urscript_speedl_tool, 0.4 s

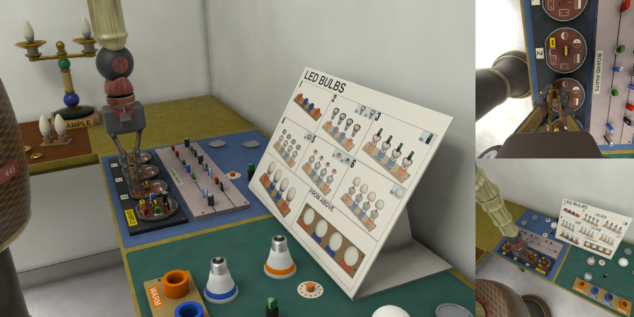R -283 452 1002, 0 100 0, 94 0 35, 8. Base. Camera 1286, -2 39 92, 100 6 0

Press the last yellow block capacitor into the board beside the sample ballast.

speedl(in_tool([0.000, 0.000, 0.012, 0.00, 0.00, 0.02]), a=5)
rq_move(254)
set_base([0.000, 0.000, 0.000])
